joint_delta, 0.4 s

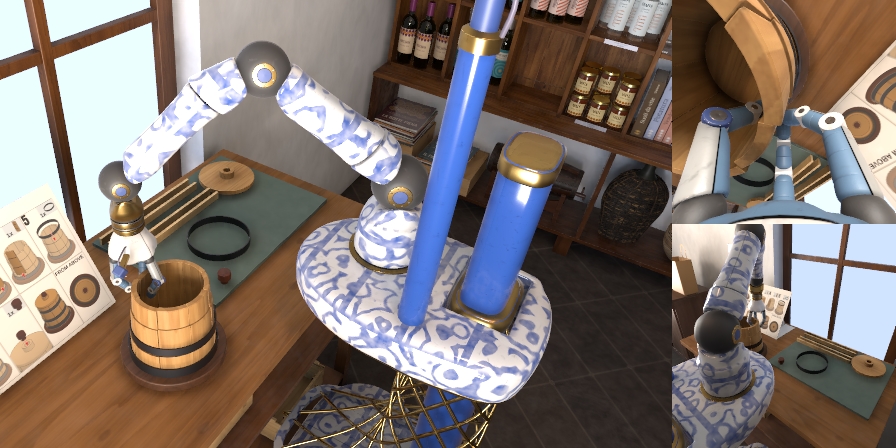R joints -25 47 17 90 -13 48 46, 457 309 139, -8 0 -100, 100 -1 -8, 13, tips 0 -25 146, 4 3 140, -11 6 147. Torso joints 591. Base. Camera -247 978 1049, 32 -73 -61, -88 -47 10

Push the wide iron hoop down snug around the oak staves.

R504407517501527590497563t500473500i536520506m471517500
